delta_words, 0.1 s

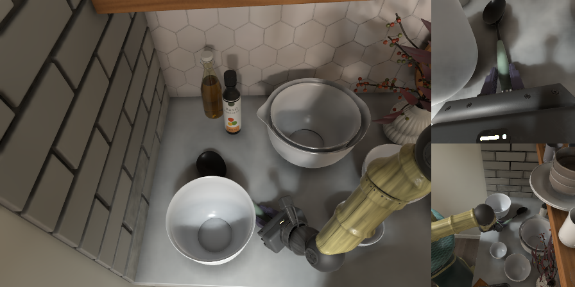R 53 761 302, -51 60 62, 76 -1 65, 26. Camera 778, -7 81 58, 100 8 0

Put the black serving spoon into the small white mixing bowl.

R right 0 close 26
